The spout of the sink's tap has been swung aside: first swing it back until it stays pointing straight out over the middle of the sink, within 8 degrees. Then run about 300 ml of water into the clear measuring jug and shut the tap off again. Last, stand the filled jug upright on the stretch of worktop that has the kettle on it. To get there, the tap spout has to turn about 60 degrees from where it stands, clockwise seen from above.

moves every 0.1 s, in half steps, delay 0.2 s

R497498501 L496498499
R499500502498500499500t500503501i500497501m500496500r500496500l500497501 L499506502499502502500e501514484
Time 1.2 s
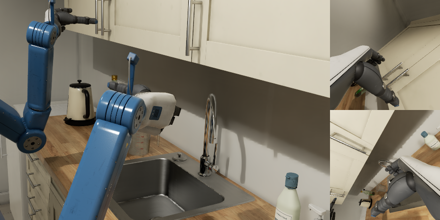C514 R483556526464501593590528534136t521485675i530648677m506649678r482650673l460647646e437640409 L414512668568494573573515433136t521515675i530352677m506351678r482350673l460353646e369626635

R504504505495500497500t500507501i500493501m500493500r500493500l500495503 L503518502498504503500e506532460
R514512512490500493500t500510501i500490501m500490500r500490500l500493504 L513542506497506508500e489548453
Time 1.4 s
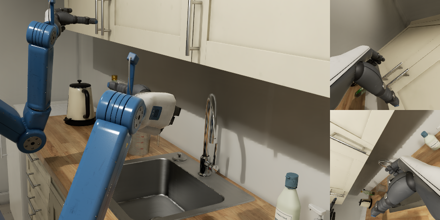C514 R483556526464501593590528534136t521485675i530648677m506649678r482650673l460647646e437640409 L414512668568494573573515433136t521515675i530352677m506351678r482350673l460353646e369626635

R524522519485502490500t500511500i500490500m500489500r500490500 L522566510496510512500e457554463
R530530528483502486500t500510500i500491500m500489500r500490500l501494503 L529586515494514515500e432556475
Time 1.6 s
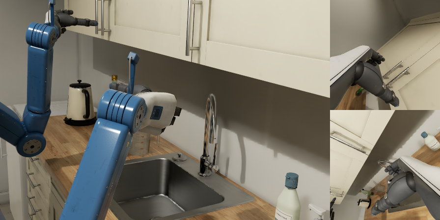C514 R484557527464504593590528534131t521490677i530642678m506644678r482644673l460644648e438640409 L415515668570496571571515431136t521515675i530352677m506351678r482350673l460353646e369628632

R533534533478502482500t500510500i500490500m500489500r500490500l501494503 L529594518492516519500e423552478
R535536537475504483500t500510500i500490500m500490500r500489500l500492503 L529598518492516519500e422548480
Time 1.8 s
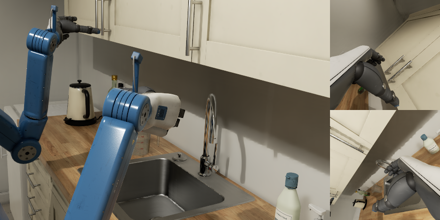C514 R489561530465512593592525531114t521499676i530634678m506635678r482636673l460639650e442637408 L420526669574502567566519427136t521515675i530352677m506351678r482350673l460353646e362637627

R538536536474504482500t500511500i500489500m500490500r500489500l500491503 L530598516494516520500e420542482
R538538536474504482500t500511500i500490500m500489500r500489500l500493503 L532598517492516522500e425536485
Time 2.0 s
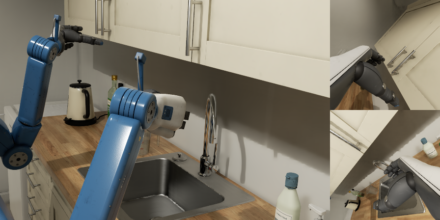C514 R493566534466523591593522529101t521505677i530628678m506628678r482629673l461633652e446633408 L424536671577509563560521423136t521515675i530352677m506351678r482350673l460353646e354642625

R539538534474504482500t500511500i500489500m500489500r500489500l500493502 L534596518491516523500e429526490
R538538536476504481500t500510500i500489500m500489500r500489500l500491501 L536596522490518522500e435518496
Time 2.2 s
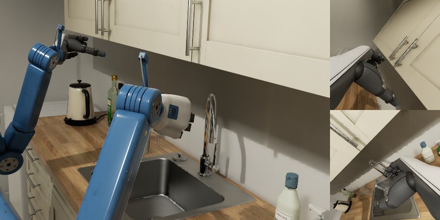C514 R497570538469533589595518527088t521512677i530621678m506621678r482622673l461628654e451630409 L427547673580516558554524419136t521515675i530351677m506351678r482350673l460353646e345646623

R540536537476504481500t500508500i500496500m500495500r500495500l500490500 L538592526489520524500e441510505
R539536542475504480500t500503500i500496500m500495500r500496500l500491499 L539588532489522526500e451500518
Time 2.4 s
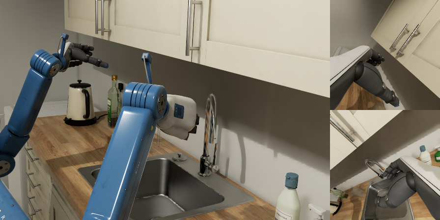C514 R502575541472542586596514525074t521518677i530614678m506614678r482615673l461622656e455627411 L432557675582525552547525415136t521515675i530351677m506351678r482350673l460353646e338648623

R539534542474504482500t500502500l500497500 L541582536490522529500e460490526
R541534543474504482500i500497500m500499500l500497500 L542576538490524529500e471482536
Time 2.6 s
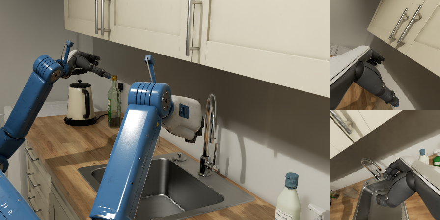C514 R506580545475552582597510523068t521522677i530612678m506612678r482612673l461616655e459624414 L436567677583534545538525411136t521515675i530351677m506351678r482350673l460353646e333648624

R543530544475504480500t501511499i500493499m500497499 L542566538490524529500e479476541
R541532546475504480500t500499500i500499500m500499500 L540560540490522529500e490470546
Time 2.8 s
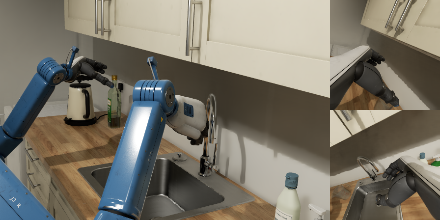C514 R511584550479561577598506521066t521522677i530610678m506610678r482611673l461615655e463622417 L441576681582544536527526407136t521515675i530351677m506351678r482350673l460353646e329647627

R542530548476504481500t500499500i500501500m500500501 L540554540490522529500e498464549
R544530549476504481500m500501500 L541552543488524528500e505462549
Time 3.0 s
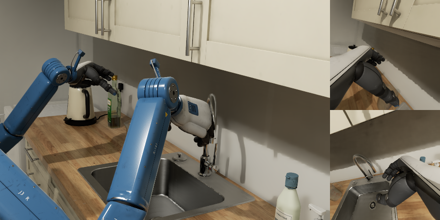C514 R516588554484569571598502520058t522528676i530606678m506608677r482611673l461613655e467619422 L446583685579554528517524404136t521515675i530351677m506351678r482350673l460353646e327644632

R545528551476504481500m500501500 L541548543489524526500e510458548
R547526552475504480500 L541548543491522528500
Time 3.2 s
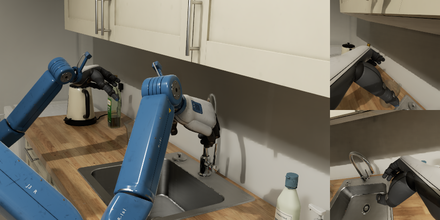C514 R521592559489575565598497519064t521524676i530609678m506609678r482611673l461613655e470617428 L451590689575563519506521403136t521515675i530351677m506351678r482350673l460353646e327640637

R546526553475504480500 L542548541491522528500
R546526553476504481500 L544548542490522529500
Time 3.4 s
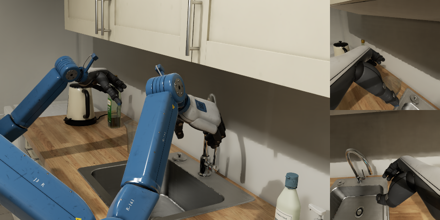C514 R527595564495581558598493519064t521523676i530609678m506610678r482611673l461613655e474614434 L455596693570571510496518402136t521515675i530351677m506351678r482350673l460353646e328636641

R547526555478504480500 L545546541491524528500
R542526551479502481500 L543544539492522526500
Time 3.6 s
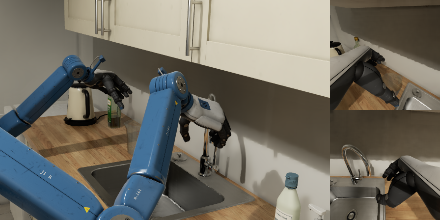C514 R532599570501586550597488519064t521523676i530609678m506610678r482611673l461613655e476612441 L459602697562578501486513402136t521515675i530351677m506351678r482350673l460353646e331631646

R537522545480502484500 L543544537492520526500
R529516532485502487500 L534534528494516520500
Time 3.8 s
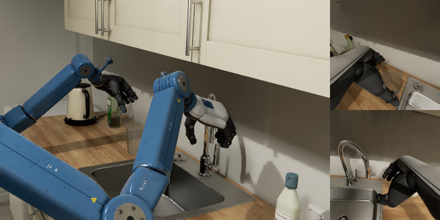C514 R538602575506590543597484520064t521523676i530609678m506610678r482611673l461613655e478609447 L464608701554584493476507403136t521515675i530351677m506351678r482350673l460353646e335627649

R520508521491502489500 L521520519495510514500
R509504508 L509508508500504507500
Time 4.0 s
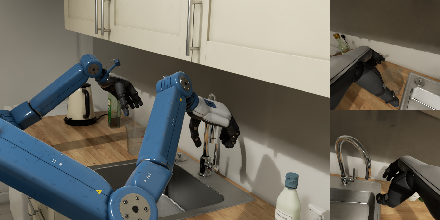C514 R541604578510592538596482520064t521523676i530609678m506610678r482611673l461613655e479608450 L467612703547587488471503404136t521515675i530351677m506351678r482350673l460353646e338624651

hold
L499496497503500499500
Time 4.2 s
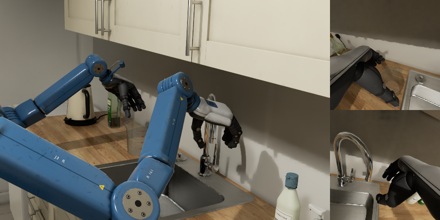C514 R543605581513593535596479521064t521523676i530609678m506610678r482611673l461613655e480607454 L469614705543589484467499406136t521515675i530351677m506351678r482350673l460353646e342621653

hold
hold
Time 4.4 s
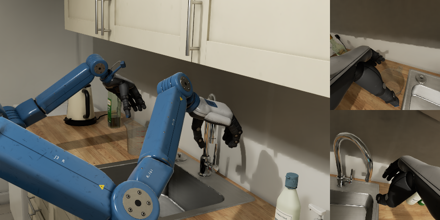C514 R543605580513593535595478520064t521523676i530609678m506610678r482611673l461613655e480607454 L469614705543589485467500406136t521515675i530351677m506351678r482350673l460353646e342621653

hold
hold
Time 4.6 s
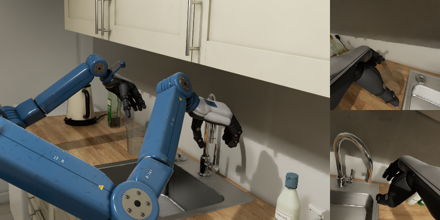C514 R543605580514593535595478520064t521523676i530609678m506610678r482611673l461613655e480607454 L469614705543589485467500406136t521515675i530351677m506351678r482350673l460353646e342621653

R498496496 L499494494
hold
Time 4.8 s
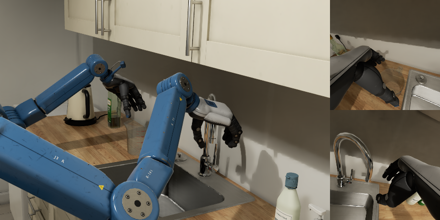C514 R543605581514593535596478520064t521523676i530609678m506610678r482611673l461613655e480607454 L469614706543589485467500406136t521515675i530351677m506351678r482350673l460353646e342621653

hold
hold
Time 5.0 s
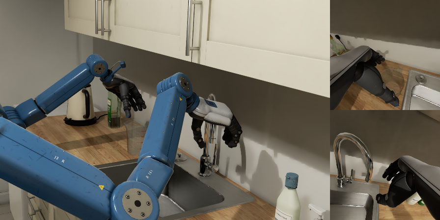C514 R543605581514593535595478520064t521523676i530609678m506610678r482611673l461613655e480607454 L469614705543589485467500406136t521515675i530351677m506351678r482350673l460353646e342621653

Ri500499500 L499498497
R500500507t500504500i500496500m500496500r500496500l500496500 L502510497
R500502522t500507500i500492500m500493500r500493500l500493500 L506524495
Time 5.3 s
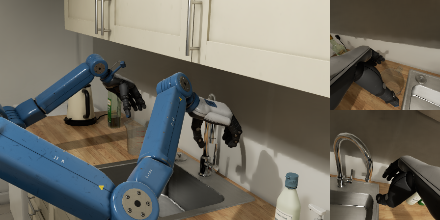C514 R543605580514593535596478520064t521523676i530609678m506610678r482611673l461613655e480607454 L469614705543589485467500406136t521515675i530351677m506351678r482350673l460353646e342621653

R498508545498500499500t500510500i500495500m500490500r500490500l500490500 L513546492
R497512564498502499500t500504500i500495500m500495500r500495500l500495500e500490563 L517562490498500499500e504520483
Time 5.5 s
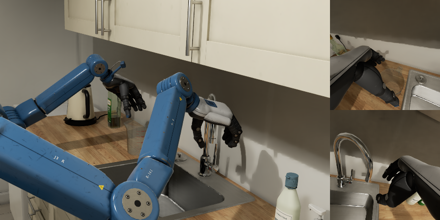C514 R543605582513593535596478520060t522525676i530607678m506608678r482609673l461611655e480607456 L469616705543589485467500406136t521515675i530351677m506351678r482350673l460353646e342622652

R487514576t500503500i500495500m500495500r500495500l500496500 L518566491e502520482
R471510570500504500500t500503500i500496500 L515556493
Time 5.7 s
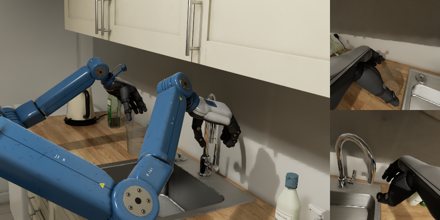C514 R543606587513593535596479520049t522531677i530603678m506601678r482602673l461604655e480607462 L471621704543589485467500406136t521515675i530351677m506351678r482350673l460353646e341624650

R444504549503508499500m500499500 L510540492
R422500529504510501500t501511498i500495499m500497499r500495500l500495500 L506522492
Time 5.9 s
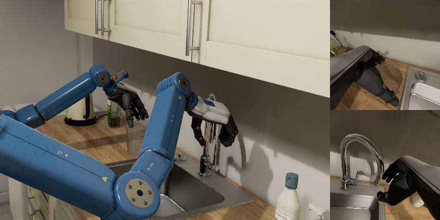C514 R542608595513593534596479520046t522532677i530599678m506599678r482600673l461603655e479606469 L473628704543589484467499406136t521515675i530351677m506351678r482350673l460353646e341626649

R411498524504510501500t501517496i500491498m500495498 L503504492
R412498529502512501500t499499500i501500500m500499500r500501500l500501500
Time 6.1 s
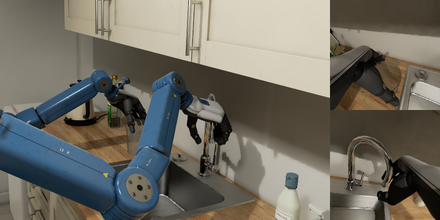C514 R535609600514593535596479516042t522534676i530599678m506599678r482599673l461602655e477609473 L474633704543589484467499406136t521515675i530351677m506351678r482350673l460353646e341627648

R417500540501512503500t499492502i500504501m500502501e478508560
R423500549501512503500i500507501e478502567
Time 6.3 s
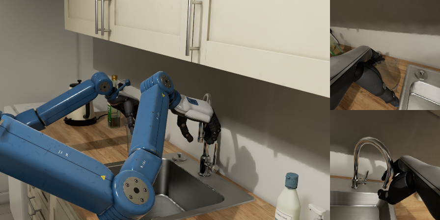C514 R529608602515592536597479513031t522543675i530594677m506596677r482596673l461599655e476610474 L475633703543589484467500406136t521515675i530351677m506351678r482350673l460353646e341627648

R428500555501512503500e475500575
R432500560501512503500i500502500e472498580
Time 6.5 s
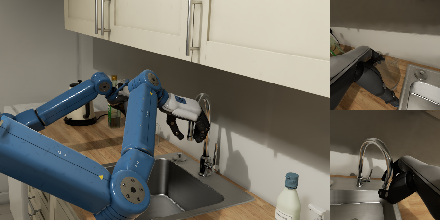C514 R518608607516592536598480507039t521537676i530598678m506597678r482599673l461602655e472612483 L475633703543589485467500406136t521515675i530351677m506351678r482350673l460353646e341627647

R442498562501512503500e470492582 L498496496
R451498561502510501500e471488577
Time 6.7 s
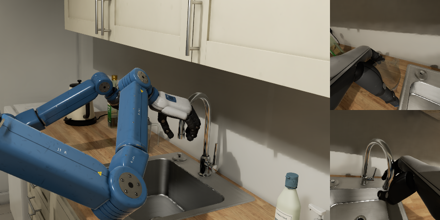C514 R513609612517592536598481504042t521535677i530599678m506598678r482599673l461602655e471612487 L475633703543589485467500406136t521515675i530351677m506351678r482350673l460353646e341627647

R464498545502508501500i500499500
R478496529502506501500
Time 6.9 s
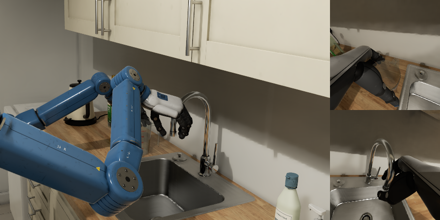C514 R506609620517592536598482498043t521535677i530600678m506598678r482599673l461602655e466611499 L475633703543589485467500406136t521515675i530351677m506351678r482350673l460353646e341627647

R490496510i500498500
hold
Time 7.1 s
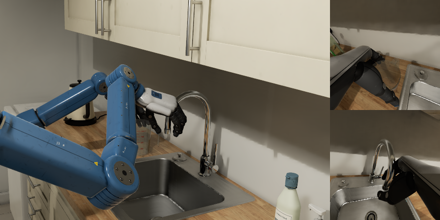C514 R502609625518592536598482495043t521535677i530600678m506598678r482599673l461602655e464610503 L475633703543589485467500406136t521515675i530351677m506351678r482350673l460353646e341627647

hold
hold
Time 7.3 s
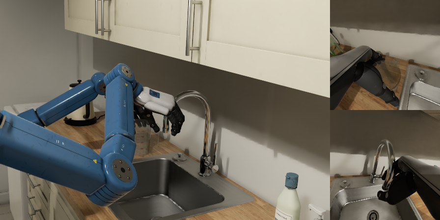C514 R502609626518592536598483494042t521535677i530599678m506598678r482599673l461602655e464610503 L475633703543589485467500406136t521515675i530351677m506351678r482350673l460353646e341627647

R498498499
hold
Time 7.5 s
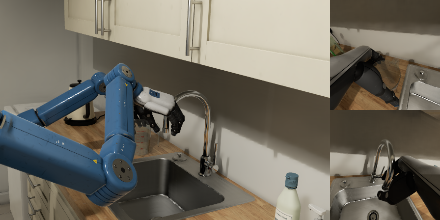C514 R502609626518592536598483494042t521535677i530598678m506598678r482599673l461602655e464610503 L475633703543589485467500406136t521515675i530351677m506351678r482350673l460353646e341627647

hold
L498496496
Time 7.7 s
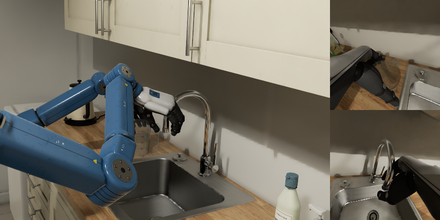C514 R502609626518592536598483494042t521535677i530598678m506598678r482599673l461602655e464610504 L475633703543589485467500406136t521515675i530351677m506351678r482350673l460353646e341627647

hold
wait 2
R499498480t500497500i500503500m500503500r500503500l500503500 Lt500497501i500503501m500503500r500504500l500502501
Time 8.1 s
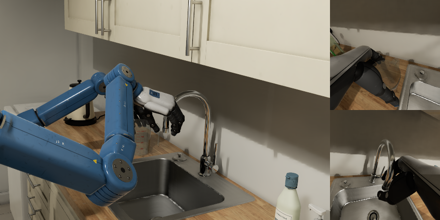C514 R502609626518591536598483494042t521535677i530598678m506598678r482599673l461602655e464610504 L474633703543589485467500406136t521515675i530351677m506351678r482350673l460353646e341627647

R500498461t500494500i500506500m500507500r500506500l500506500 Lt500496501i500505501m500505500r500505500l500503502
R506496429502498501500i500506500m500506500 Lt500496501m500505500r500505500
R508494404506496502500e519528416 Lt500496501i500499500m500505500r500505500
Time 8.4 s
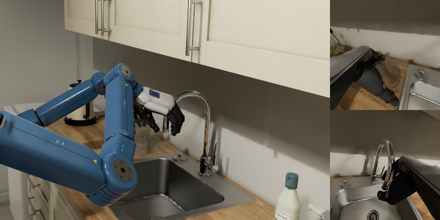C514 R502609624518592536598483494045t521533677i530600678m506600678r482601673l461604655e465612501 L474633703543589485467500406136t521514676i530353677m506352678r482353673l460354647e341627647

R512496384513492506500e519540384 Lt500494500i500498500m500505500r500505500l500501501
R518496382519486508500e512544370 Lm500505500r500505500l500502501
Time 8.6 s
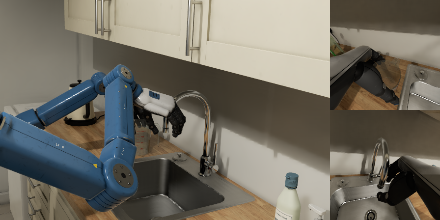C514 R502609616518591537598483495053t521529677i530604678m506604678r482605673l461607655e467615492 L474633703543589484467499406134t522511676i530356678m506356678r482355673l460356647e341627647

R542504407524484511500e503540376 L499496497t500496500m500505500r500505500l500503502
R569510446524484511500 Lt500496500i500499500m500505500r500505500l500504502
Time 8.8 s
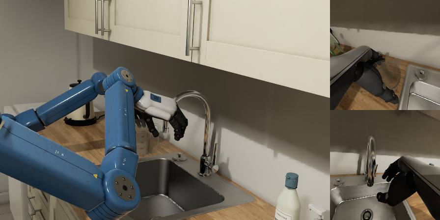C514 R503608608516590541599484497054t521529677i530605678m506605678r482605673l461608655e468617486 L474633703543589484467500406131t522509677i530353678m506358678r482358673l460356648e341627647

R587518497520488509500 Lt500495500i500499500m500505500r500505500l500504502
R594522536515492506500 Lm500505500r500505500l500502501
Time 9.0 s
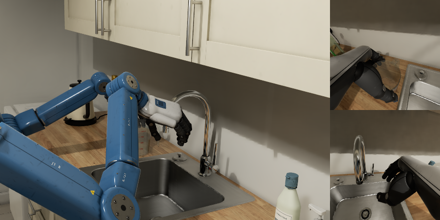C514 R508609597509586551599488502054t521529677i530605678m506605678r482605673l461608655e468623467 L474633703543589485467500406125t522505677i530354678m506362678r482362673l460359649e341627647

R593522555512494504500e510486528 L497500501t500496500m500505500r500505500l500503501
R594520557512496501500e512478535 Lt499500500m500505500r500505500l500504502
